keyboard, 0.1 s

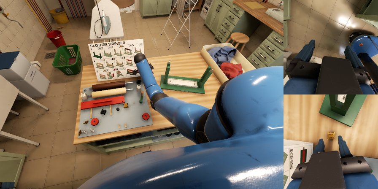R 76 704 638, 39 90 19, 43 0 -90, 44. L -730 777 -84, 0 100 0, 91 0 42, 94. Base. Head -25 57. Camera 1619, 0 84 55, 100 0 0

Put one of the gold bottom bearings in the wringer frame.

R> f2 e2
